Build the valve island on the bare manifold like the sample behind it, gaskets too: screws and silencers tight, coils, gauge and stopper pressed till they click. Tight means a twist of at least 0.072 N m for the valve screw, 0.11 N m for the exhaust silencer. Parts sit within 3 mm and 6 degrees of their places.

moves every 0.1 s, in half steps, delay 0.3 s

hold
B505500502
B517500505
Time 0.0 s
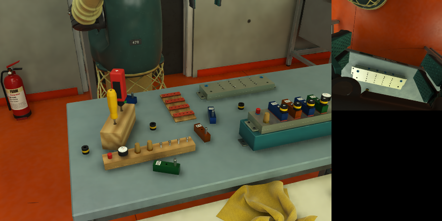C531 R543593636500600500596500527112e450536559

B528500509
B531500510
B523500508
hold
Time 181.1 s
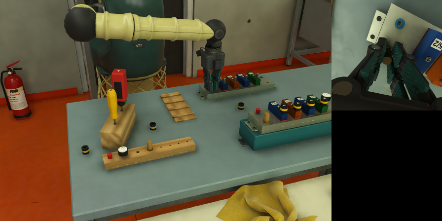C531 R543653552500600500598500520013e429574519

R498500499499604502500e505474509
R498500499500604500500
R498498499500606500500
R500498500502606501500
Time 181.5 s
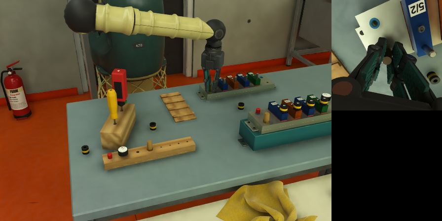C531 R543653552500600500584500446013e430568521

R500498500502604501500
R500498500500604500500
R500498500499606502500
R500498500499606502500
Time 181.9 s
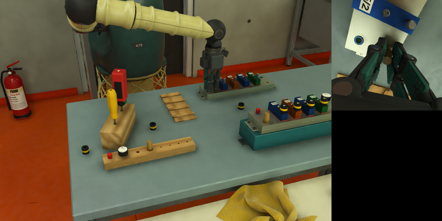C531 R543653552500600500521500402013e431561524

R500498500500608500500
R500498500500610500500
R500498500499608502500
R500498500500608500500
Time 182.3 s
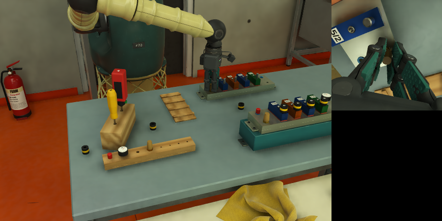C531 R543653552500600500445500416013e433552528

R500498500500610500500
R500498500499612502500
R500498500499614502500
R500498500500610500500
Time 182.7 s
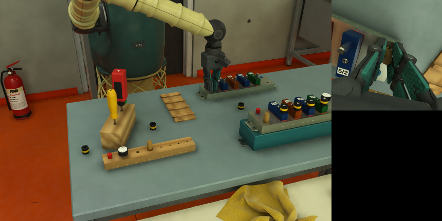C531 R543653552500600500400500493013e436542535

R500498500500594500500
R500496500499574502500
R500496500499548502500
R500496500500526500510
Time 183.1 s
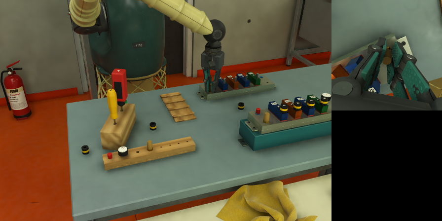C531 R543653552501600500420500560013e441531544

R500496500500512500500
hold
hold
R502502501500492500500
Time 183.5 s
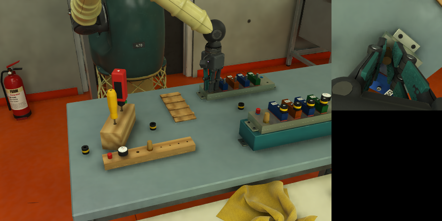C531 R543653552501600500443500582024e443527547

R500500500500464500500
R500500500500432500500
R498500499500406500500
R500502500500392500500
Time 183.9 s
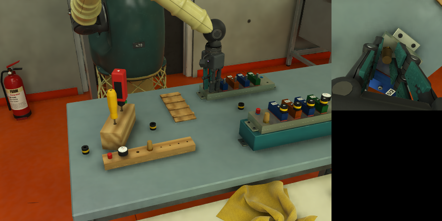C531 R543653552500600500439500579024e442529546

R500500500500388500500
R500500500500388500500
R500500500500390500500
R502502501500390500500
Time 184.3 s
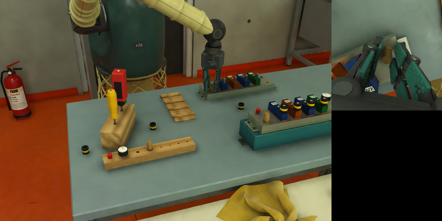C531 R543653552500600500402500520024e437540536

R502502501500390500500
R500500500500392500500
R499500502500392500500
R499500502500392500500
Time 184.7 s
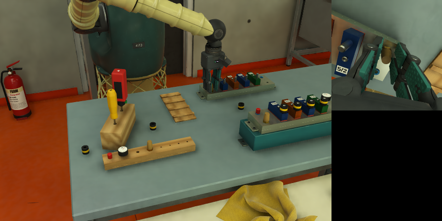C531 R543653552500600500419500441024e433551529

R500502500500396500500
R500500500500396500500
R500500500500394500500
R499500502500396500500
